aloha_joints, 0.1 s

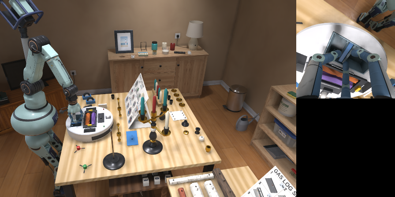R joints 35 17 130 3 28 -127, 294 -215 88, -1 -2 -100, 1 100 -2, 30, tips 0 -20 147, 21 13 147, -21 13 147. Torso joints 319. Base. Camera 557 -1543 1080, 17 83 -53, 98 -19 2
[0.613, 0.304, 2.276, 0.046, 0.497, -2.212, 0.21, 0.000, -0.020, 0.147, 0.021, 0.013, 0.147, -0.021, 0.013, 0.147, 0.319, 0.000, 0.000, 0.000]

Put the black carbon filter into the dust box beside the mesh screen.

[0.607, 0.291, 2.278, 0.044, 0.507, -2.205, 0.22, 0.000, -0.023, 0.147, 0.022, 0.013, 0.147, -0.022, 0.013, 0.147, 0.319, 0.000, 0.000, 0.000]
